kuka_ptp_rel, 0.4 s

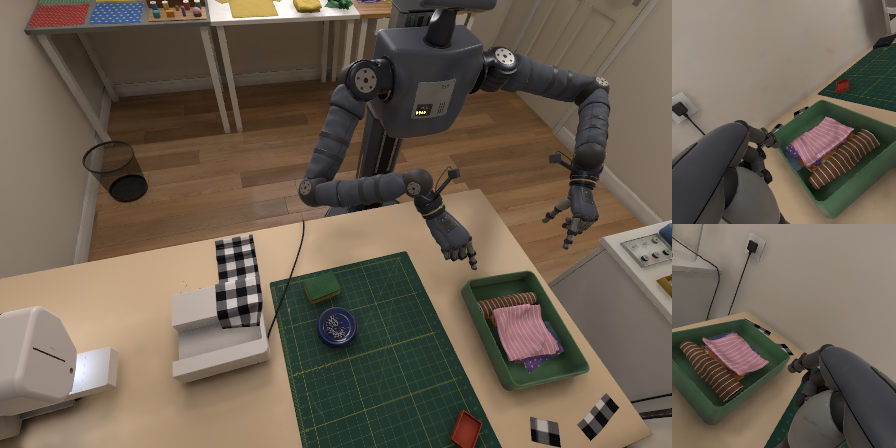R joints 37 33 -35 120 34 -73 39, 552 -90 954, 21 29 -94, 92 26 28, 72, tips 15 -12 123, 15 105 124, 6 43 74, -10 40 66, -21 39 60. L joints 73 71 -80 114 62 -34 38, 560 229 953, 20 -28 -94, -90 31 -29, 71, tips 15 12 123, 16 -105 124, 6 -43 74, -10 -41 66, -21 -39 59. Torso joints 659. Base. Camera 874 -573 1677, -54 23 -81, 28 96 8

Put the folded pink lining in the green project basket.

R: PTP_REL {A1 -0.53, A2 5.59, A3 2.02, A4 5.66, A5 4.87, A6 -2.20, A7 0.55}
R: GRIP(71.4)
L: PTP_REL {A1 1.25, A2 4.70, A3 0.56, A4 4.40, A5 3.93, A6 -1.93, A7 -3.37}
L: GRIP(71.3)
